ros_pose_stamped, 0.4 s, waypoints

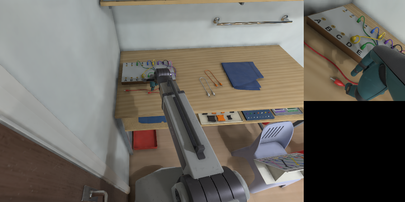R 681 114 884, -6 12 -99, 100 7 -5, 4, tips 15 31 122, 15 64 122, 6 36 87, -9 31 78, -18 32 70. Base. Head -5 53. Camera 28 165 1606, 60 -5 -80, -8 -100 0
pose: {position: {x: 0.6809, y: 0.1135, z: 0.8841}, orientation: {x: -0.680, y: -0.730, z: -0.024, w: 0.065}}
gripper: {position: 0.0042}
thumb: {thumb_x: 0.0149, thumb_y: 0.0308, thumb_z: 0.1224}
index: {index_x: 0.0155, index_y: 0.0638, index_z: 0.1224}
middle: {middle_x: 0.0062, middle_y: 0.0362, middle_z: 0.0867}
ring: {ring_x: -0.0085, ring_y: 0.0312, ring_z: 0.0780}
little: {little_x: -0.0184, little_y: 0.0321, little_z: 0.0699}
base: {forward: 0.0000, left: 0.0000, turn_left: 0.000}
head: {pan: -0.081, tilt: 0.929}

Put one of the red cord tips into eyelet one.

pose: {position: {x: 0.6833, y: 0.0864, z: 0.8787}, orientation: {x: -0.653, y: -0.693, z: -0.197, w: 0.233}}
gripper: {position: 0.0044}
thumb: {thumb_x: 0.0150, thumb_y: 0.0303, thumb_z: 0.1224}
index: {index_x: 0.0151, index_y: 0.0636, index_z: 0.1229}
middle: {middle_x: 0.0063, middle_y: 0.0360, middle_z: 0.0871}
ring: {ring_x: -0.0085, ring_y: 0.0311, ring_z: 0.0772}
little: {little_x: -0.0182, little_y: 0.0322, little_z: 0.0704}
base: {forward: 0.0000, left: 0.0003, turn_left: 0.000}
